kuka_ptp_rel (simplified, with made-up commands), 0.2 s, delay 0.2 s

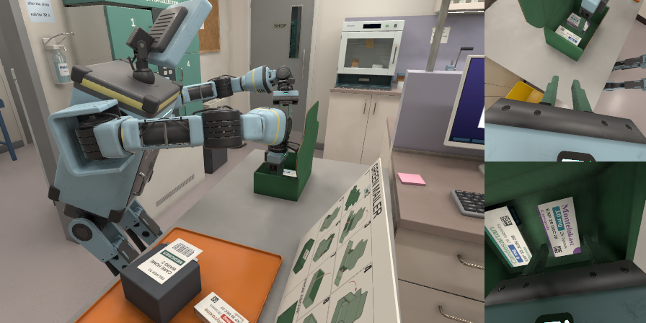R joints 122 11 -107 76 -79 77 -96, 553 -32 26, 1 0 -100, -36 -93 0, 68. L joints 117 45 -79 62 123 -89 -71, 609 280 180, 0 -64 -77, -100 2 -1, 26. Torso joints 428. Base. Camera 465 -965 506, -4 92 -40, 100 4 -1

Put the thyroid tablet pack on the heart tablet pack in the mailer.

R: PTP_REL {A1 4.97, A2 0.98, A3 1.09, A4 0.77, A5 3.86, A6 3.24, A7 -0.67}
L: PTP_REL {A1 0.25, A2 -0.12, A3 0.04, A4 -0.16, A5 -0.01, A6 -0.15, A7 0.06}
SET_torso({t1 -1.3})
